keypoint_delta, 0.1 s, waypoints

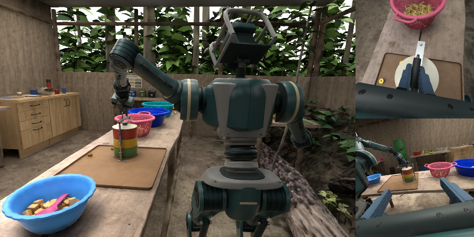R 434 112 1237, -100 7 0, -1 -8 100, 110. L -297 200 1120, -11 77 63, 98 20 -9, 16. Base. Camera 459, 0 20 98, 100 -2 0

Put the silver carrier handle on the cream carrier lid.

R500500500 L502507501480498501510503498 B500500500
